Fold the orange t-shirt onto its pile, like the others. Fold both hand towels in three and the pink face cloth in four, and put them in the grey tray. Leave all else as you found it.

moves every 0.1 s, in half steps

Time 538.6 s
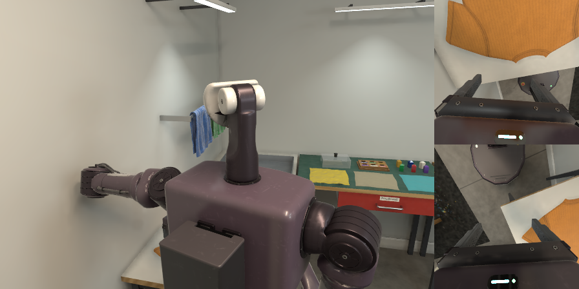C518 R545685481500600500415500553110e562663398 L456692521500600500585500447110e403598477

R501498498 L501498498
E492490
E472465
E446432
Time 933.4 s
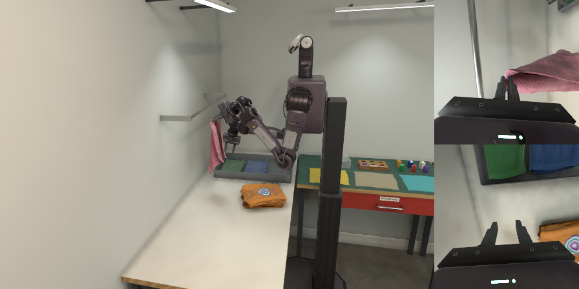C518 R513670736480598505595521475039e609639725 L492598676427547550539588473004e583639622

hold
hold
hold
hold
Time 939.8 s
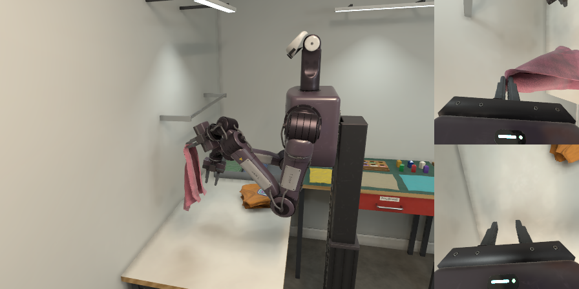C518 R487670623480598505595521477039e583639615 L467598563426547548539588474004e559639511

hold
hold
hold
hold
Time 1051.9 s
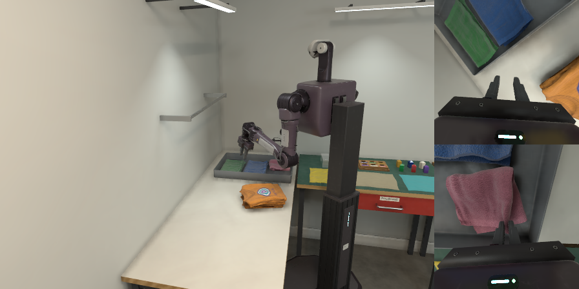C518 R620713809500600500513500599009e676628756 L536675735483595526552531420030e590648646

R498506518500488500500e477472526
R502504515500490500500e481478519
R502504508500494500500e484484511
Re489488507
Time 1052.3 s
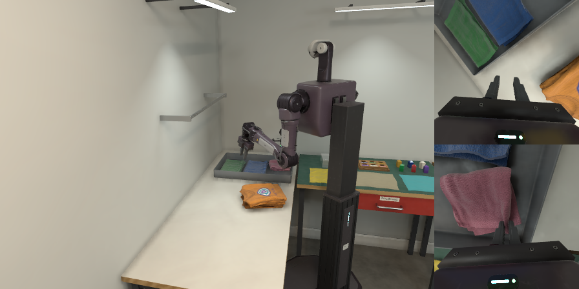C518 R620715813500600500506500600009e673623760 L536675735483595526552531420030e590648646

R501498498
hold
R502498497500498500500
hold
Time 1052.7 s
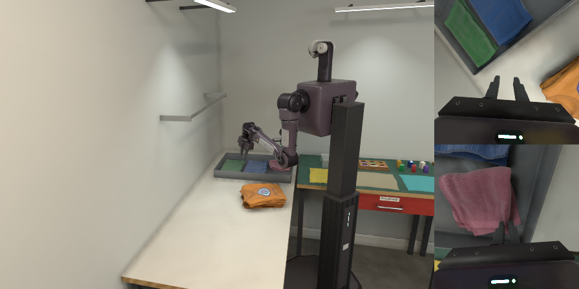C518 R620715813500600500505500600009e672623760 L536675735483595526552531420030e590648646

hold
R502504497
R501510498497500501500
R502516501496500500500
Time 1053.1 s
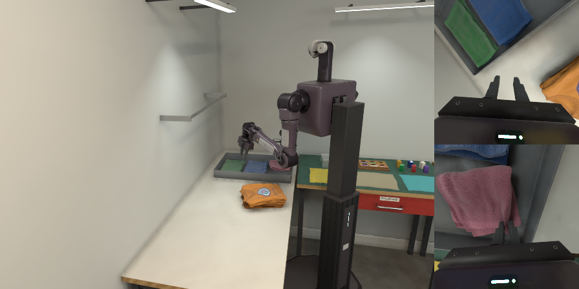C518 R620717813500600498505502600009e671622760 L536675735483595526552531420030e590648646

R502516504496502500510e459472512
R503510502e469476511
R502500504500500500508e482486505
R502496501e487490501
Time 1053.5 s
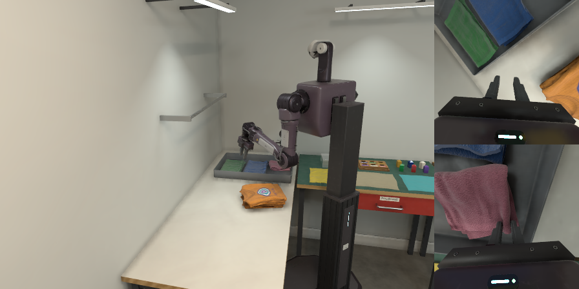C518 R620719814500600496505504600019e666619762 L536675735483595526552531420030e590648646

R503496499502500501505e487490501
R503496499e485488505
R503496502500500500513e485488505
R502488501e491492504
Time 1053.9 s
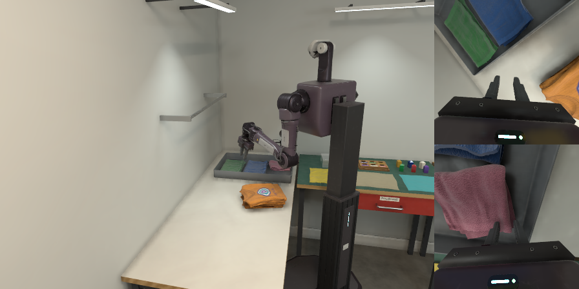C518 R620719815500600496505504600030e664617763 L536675735483595526552531420030e590648646

R503482499500500500503
R503474499
R502470497
R500470496500508500500
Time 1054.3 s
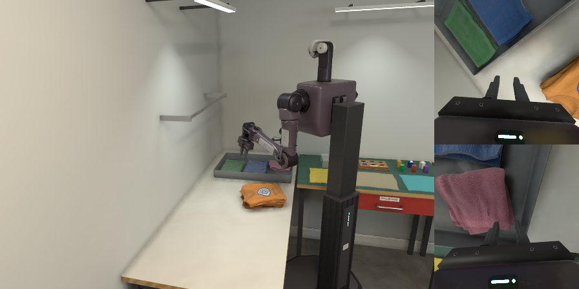C518 R620714816500600497506503600033e667617764 L536675735483595526552531420030e590648646

R500474493500516500500
R499476490503520499500
R497476489503524499500
R493476484503524499500
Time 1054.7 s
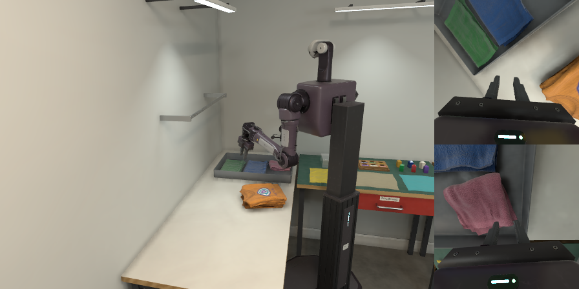C518 R619709815500600499523502597033e672619763 L536675735483595526552531420030e590648646

R492476483503524499500
R493476481501524498500
R492476483500522500500
R493482484502516501500
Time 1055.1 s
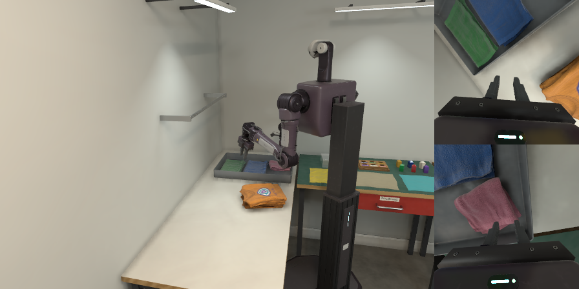C518 R617704811500600500539500592033e674622762 L536675735483595526552531420030e590648646

R496486488503510499500
R498492492500506500500
hold
R501498498
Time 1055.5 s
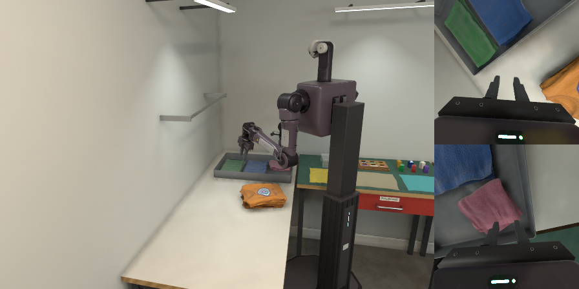C518 R617703810500600500542500591033e674623761 L536675735483595526552531420030e590648646

hold
R500498496
R501498484500494500500
R500500469500486500500
R500502455500480500500
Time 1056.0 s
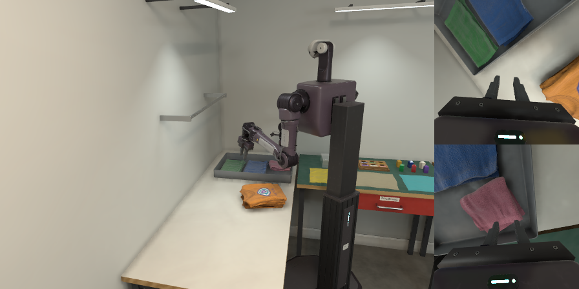C518 R617703807500600500538500593033e675624760 L536675735483595526552531420030e590648646

R499504445500474500497
R499508445500472500500
R500508448500472500500
R500508455500470500500
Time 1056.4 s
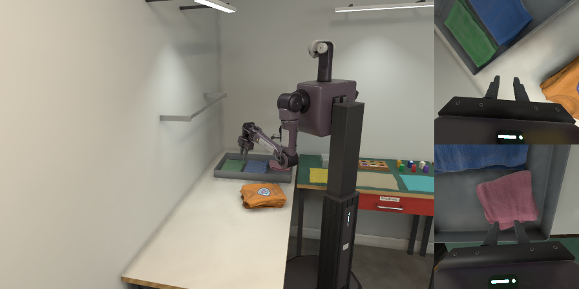C518 R616705796500600500518500598033e680628756 L536675735483595526552531420030e590648646

R499512460500470500500e504512486
R498520454500474500497
R498528447500478500500
R499530460500482500500
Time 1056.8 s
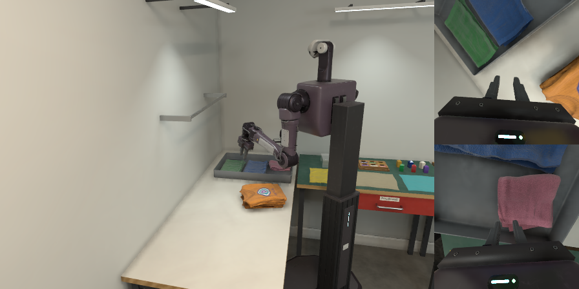C518 R616709788500600500499500600027e683632752 L536675735483595526552531420030e590648646

R500526474500486500500
R500514488
R502504497500498500500
hold
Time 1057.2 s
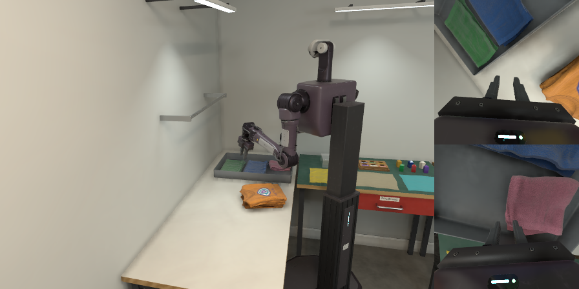C518 R616713783500600500491500600027e684632751 L536675735483595526552531420030e590648646

R501498498
R501504498
R501542498
R501578498
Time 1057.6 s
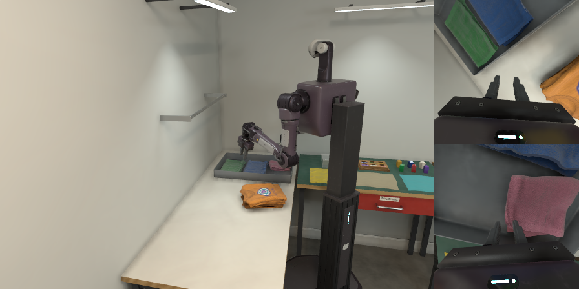C518 R616717783500600500491500600027e683633751 L536675735483595526552531420030e590648646

R501568498
R499538497
R502508501
hold
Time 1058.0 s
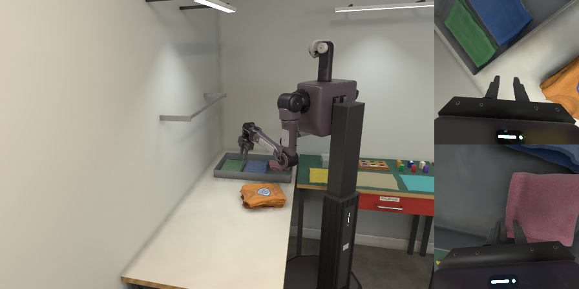C518 R616722783500600501491499600026e683633751 L536675735483595526552531420030e590648646

hold
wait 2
R502502497
R502498497
hold
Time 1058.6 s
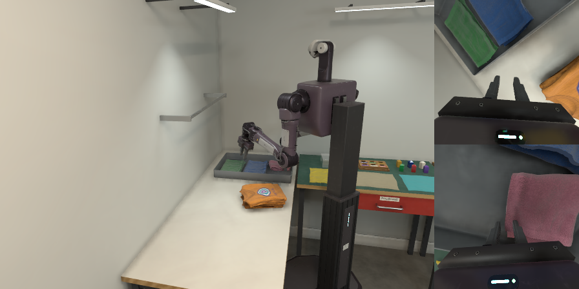C518 R615722784500600501491499600027e683633751 L536675735483595526552531420030e590648646

R502498497
R502498497500500500494
R503498499
R502498501500500500489
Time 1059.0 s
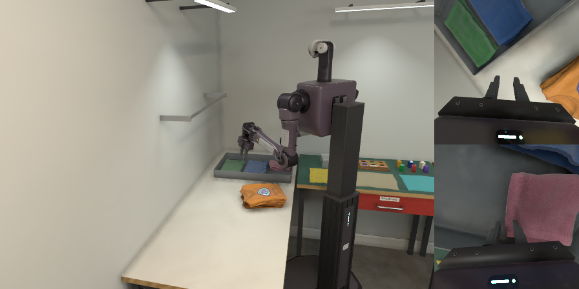C518 R616722784500600501491499600027e683633751 L536675735483595526552531420030e590648646

R501498503
R501498503500500500484
hold
R500498500500500500497
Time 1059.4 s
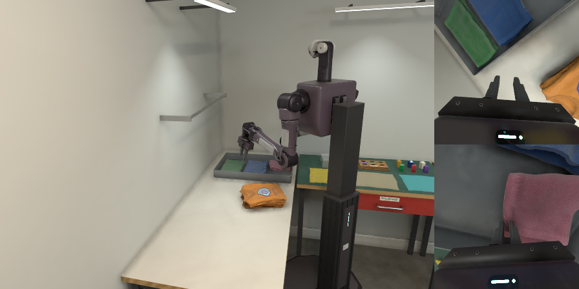C518 R616722785500600501491499600006e683632751 L536675735483595526552531420030e590648646

R501498503
R501498503500500500495
R501498503
R501498503
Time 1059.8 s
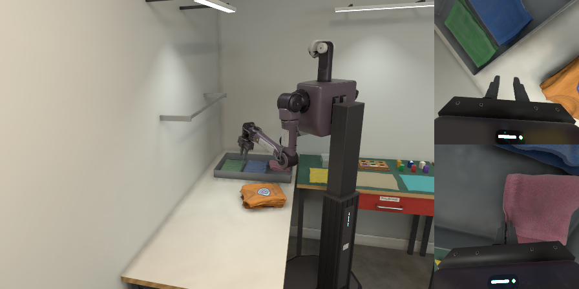C518 R615721785500600501491499600002e682632752 L536675735483595526552531420030e590648646

hold
hold
hold
R501522498
R503542499498500499500
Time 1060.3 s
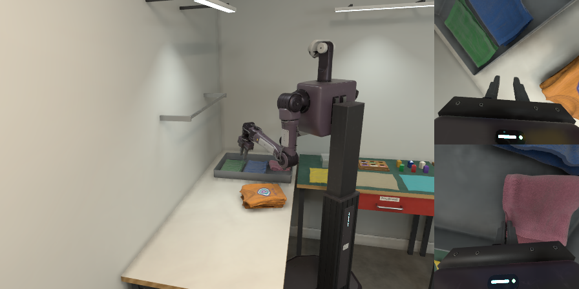C518 R615723786500600501491499600002e681632752 L536675735483595526552531420030e590648646

R510530499
R518526497
R524524499
R531524500
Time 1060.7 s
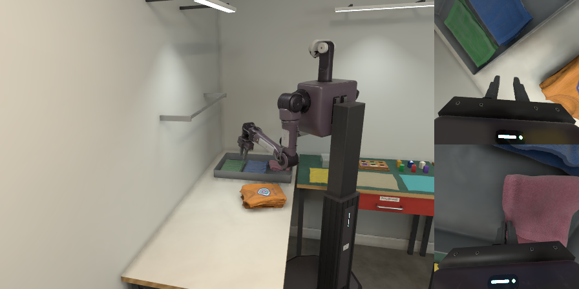C518 R615723786499600501490499600002e682631752 L536675734483595526552531420030e590648646

R534526498
R534526495
R531526496
hold
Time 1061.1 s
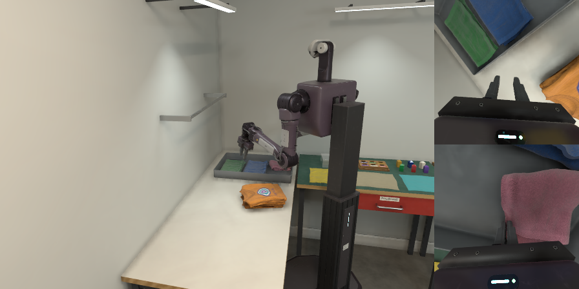C518 R618723787499600502490498600002e684631753 L536675735483595526552531420030e590648646

R520526494
hold
R518524495
R512514496
R507502497
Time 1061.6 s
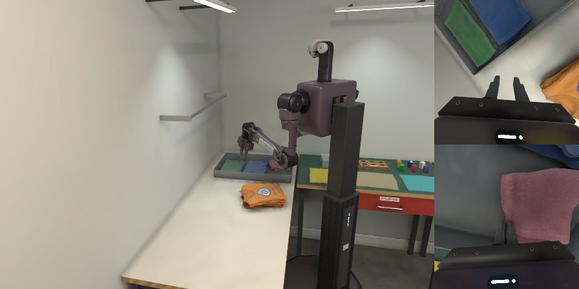C518 R618723787499600501490499600002e684631753 L536675735483595526552531420030e590648646

R504492498
R504484498
R502478497
R503480495
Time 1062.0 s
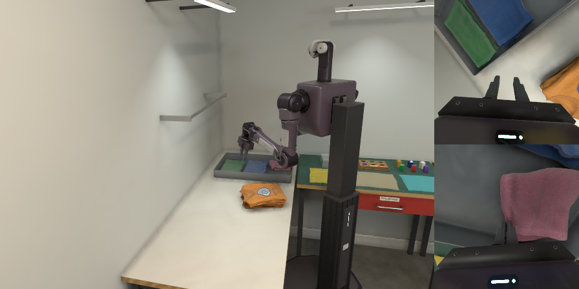C518 R618720787501600500491500600002e684631753 L536675735483595526552531420030e590648646

R502488497
hold
hold
R499498497
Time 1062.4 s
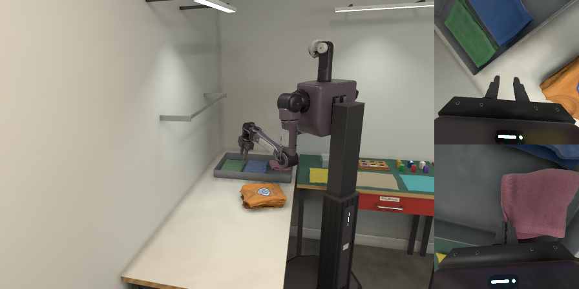C518 R618718787501600500491500600002e684631753 L536675735483595526552531420030e590648646

hold
R504494498501500503500
R507492497
R509494496
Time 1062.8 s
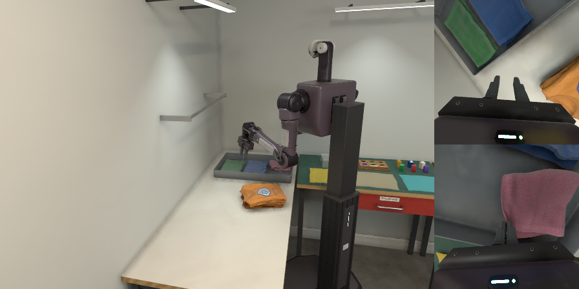C518 R619717787499600500491500600002e686631753 L536675735483595526552531420030e590648646

R511496497
R512498500e503504495
R510500499
R508500495
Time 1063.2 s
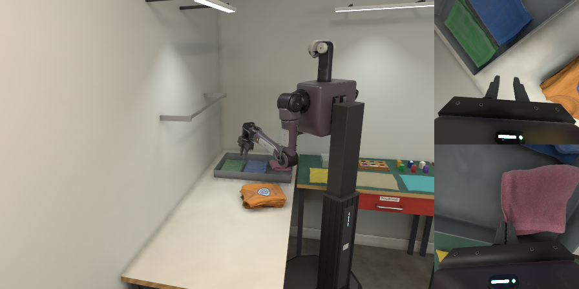C518 R621717787499600500491500600002e687632752 L536675735483595526552531420030e590648646

hold
R501498498
hold
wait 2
R504498498
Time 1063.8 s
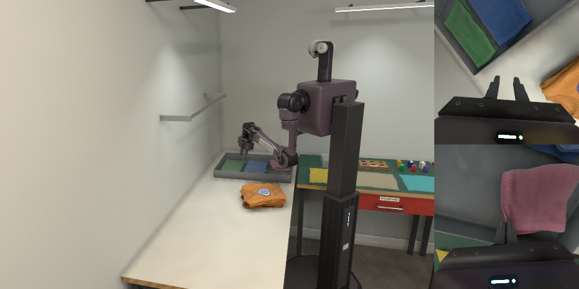C518 R621717787499600500491500600002e688632752 L536675735483595526552531420030e590648646

R508500498
R510502499
R507504500
R506508499
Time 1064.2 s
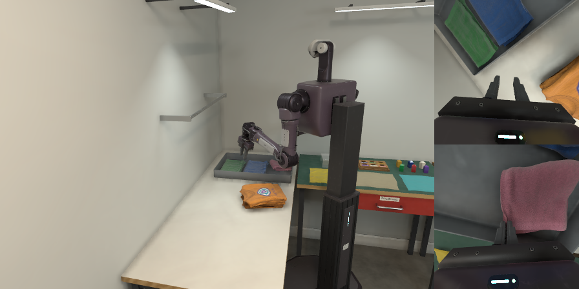C518 R623718787499600500491500600002e689632752 L536675735483595526552531420030e590648646

R506510499
R503508499500502500500
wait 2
R501498498500500500510
R500500496500500500506
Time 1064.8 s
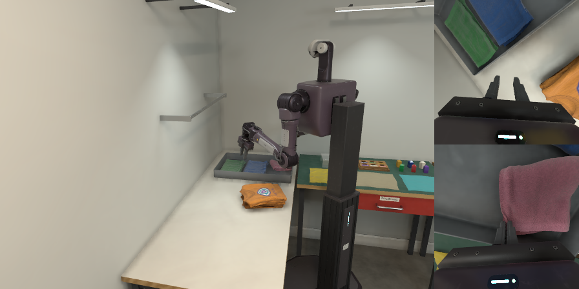C518 R623720787500600500492500600002e689632752 L536675735483595526552531420030e590648646

R498498492501500498510
R499498490
R498498492500498500506
hold
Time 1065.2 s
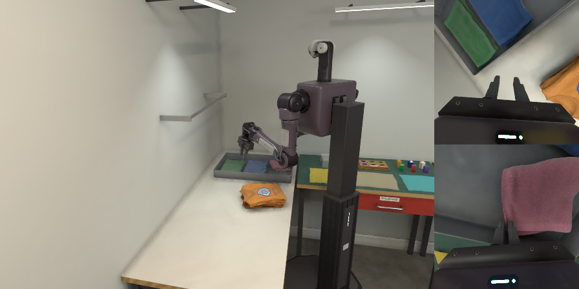C518 R623720786500600500491500600014e689632752 L536675735483595526552531420030e590648646

R499496494500500500510
R499494494
R498492496
hold
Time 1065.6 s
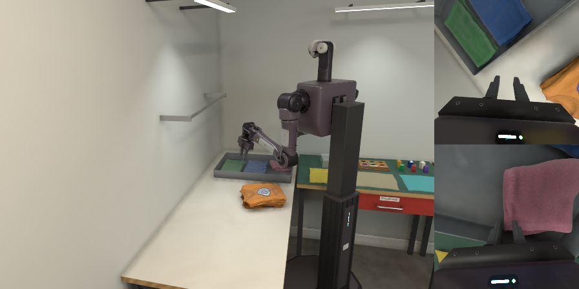C518 R622719785500600500491500600024e689632752 L536675735483595526552531420030e590648646

hold
hold
R501484498500500500503
R499468497500500500505
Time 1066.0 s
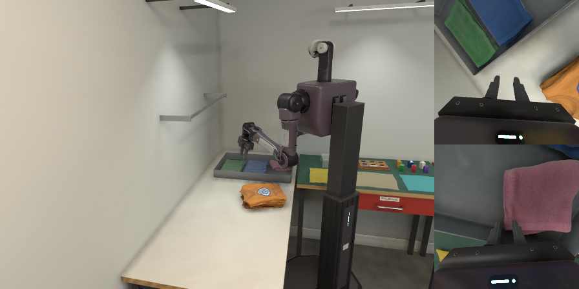C518 R622718785500600500491500600024e689632752 L536675735483595526552531420030e590648646

R499454497500502500500
R499448497500504500507
R500454504500516500500
R499462509500526500500e492480524
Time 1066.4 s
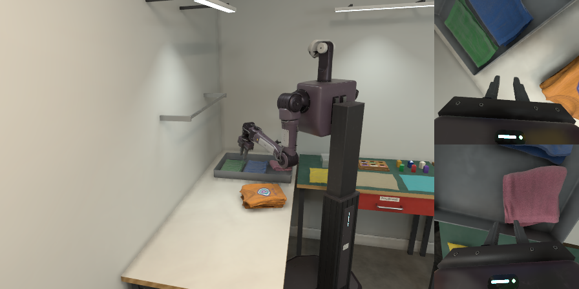C518 R622707786500600500497500600031e689631753 L536675735483595526552531420030e590648646

R500464512500530500500e499458547
R504462517498532499504e503444556
R505460522498532499500e502442553
R506460525500530500500e500446545
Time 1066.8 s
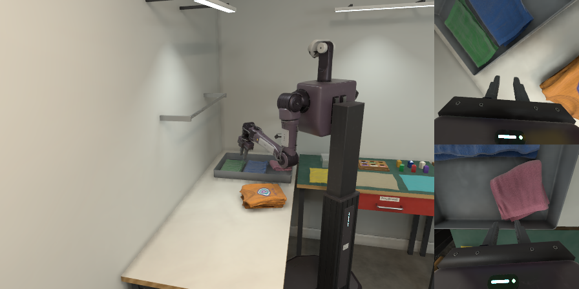C518 R622699790500600500521500598035e690620764 L536675735483595526552531420030e590648646

R504466519500524500500e499458532
R503474514500516500500e496470521
R501486506500508500500e495484511
hold
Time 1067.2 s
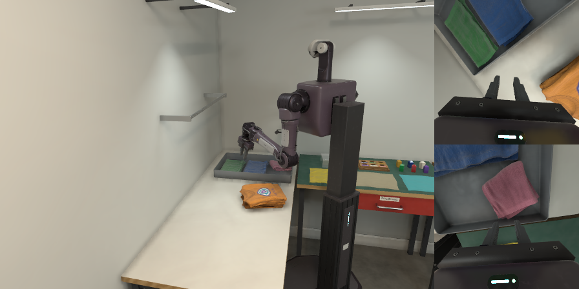C518 R623694793500600500533500594035e690613769 L536675735483595526552531420030e590648646

hold
hold
R508486495499506502506e505484510 L501492498500500500505
R515470491499512502515e517466518 L502486497500500500515
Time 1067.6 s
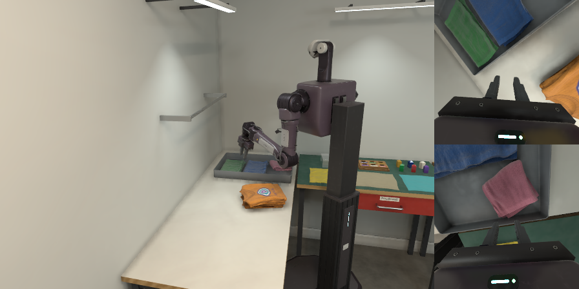C518 R624692793500600499537501593035e691612769 L536674735483595526552531420030e590648646

R523454486499516502500e526452523 L502478497
R529444480496520502523e534444524 L502474497500500500525
R532438480496522502500e537442521 L502472497
R531438481494522501509e535442515 L504472498500500500510
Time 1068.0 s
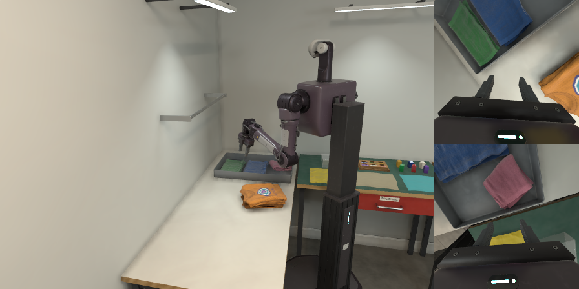C518 R630680789498600498550503586064e700600774 L537669735483595526552531420061e590648647

R531438481494522501500e536444511 L504472498
R530438479496524502509e536448506 L502474497500500500510
R530440479496524502500e537450502 L502472497
R529442480496522502504e534454498 L502472497500500500505
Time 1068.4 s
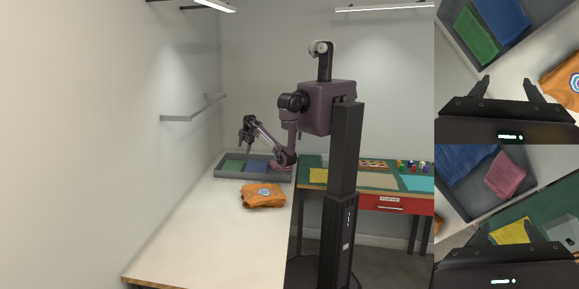C518 R637666786495600495565507576080e709588775 L537663735483595526552531420080e589648649

R524452484496516502500e525464497 L500478496
R516466489497512501500e518474497 L500486496
R509482494e504486500 L499492497
hold
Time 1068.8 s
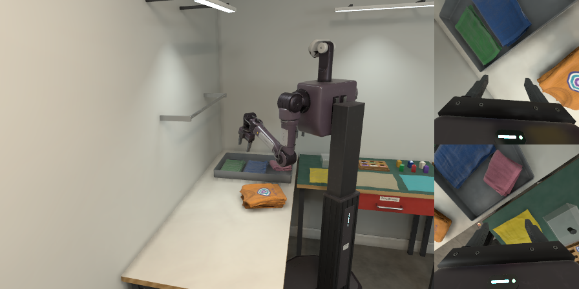C518 R640661784494600494571509570080e715582774 L537660735483595526552531420080e588648650

hold
R499498497
hold
hold
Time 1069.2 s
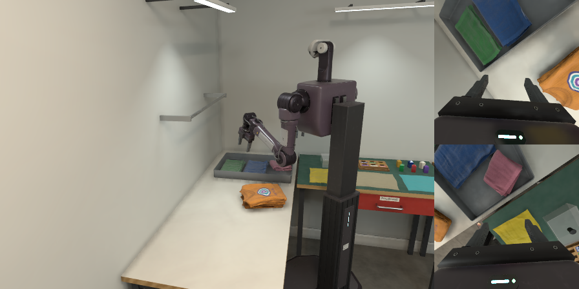C518 R640660784494600494570509571080e714582774 L537660735483595526552531420080e588648650

hold
hold
hold
hold
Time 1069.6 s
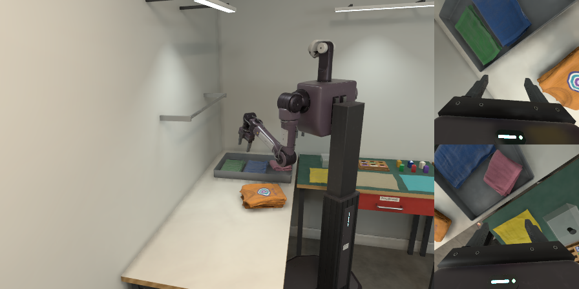C518 R640660784494600494570509571080e714582774 L537660735483595526552531420080e588648650

hold
hold
hold
hold
R499498497
done
